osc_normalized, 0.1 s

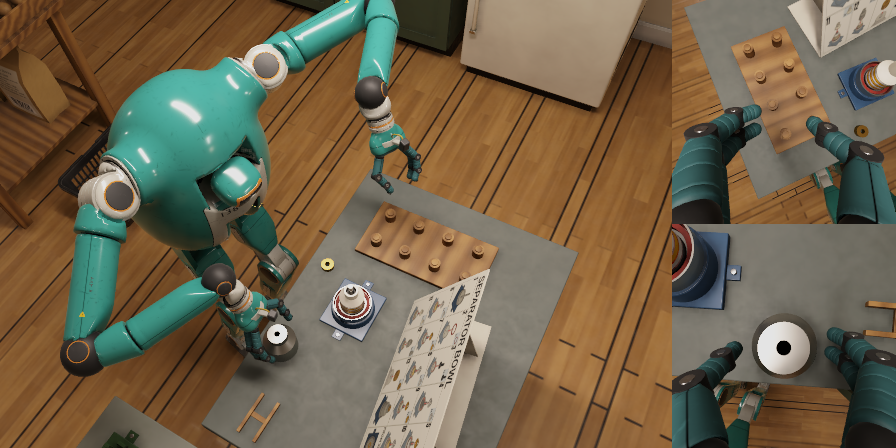R 411 -183 56, 41 12 -90, 30 -96 1, 93, tips 0 -56 145, 12 55 147, -12 54 147. L 429 266 198, 47 -14 -87, -27 -96 1, 50, tips 0 34 146, 12 -33 147, -12 -33 147. Base. Camera 950 -455 1397, -40 37 -84, 76 65 -7

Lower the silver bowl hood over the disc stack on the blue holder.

[-0.002, 0.001, -0.036, 0.000, 0.000, 0.000, -0.49, 0.000, 0.000, 0.000, 0.000, 0.000, 0.000, 0.000, 0.000, 0.000, 0.000, 0.000, 0.000, 0.000, 0.000, 0.000, 0.21, 0.000, 0.000, 0.000, 0.000, 0.000, 0.000, 0.000, 0.000, 0.000, 0.000, 0.000, 0.000]
